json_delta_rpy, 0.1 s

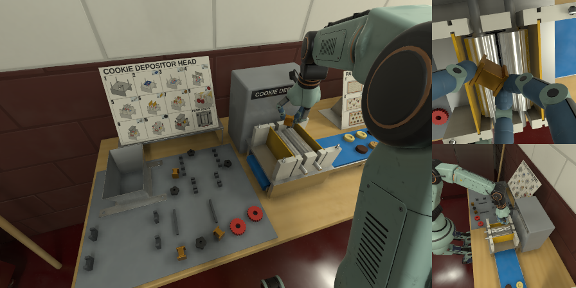R 480 -232 1043, 15 -15 -98, -61 -79 3, 18, tips 0 -38 146, 6 3 146, -5 3 146. Base. Camera 56 186 1437, 68 -21 -70, -29 -96 0

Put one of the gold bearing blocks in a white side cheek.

{"arm": {"position": {"x": 4.7, "y": -6.5, "z": -0.8}, "rotation": {"roll": 1.4, "pitch": -1.3, "yaw": -7.0}, "grip": 0.02}}
